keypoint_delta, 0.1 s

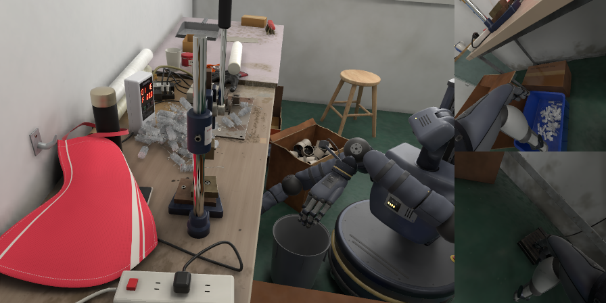R -25 1296 1128, -8 100 -2, -97 -9 -23, 67, tips 15 -7 124, 15 107 123, 6 43 74, -10 40 66, -22 39 59. L 303 711 814, 0 100 0, 81 0 59, 96, tips 15 12 123, 21 -106 124, 4 -106 125, -13 -107 122, -28 -104 102. Camera 1328, 3 53 85, 100 -5 0

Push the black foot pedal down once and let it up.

R501483499495496502527505510t500513500i500487503m500500500r500500500l501500500 L499500500500501500500501500
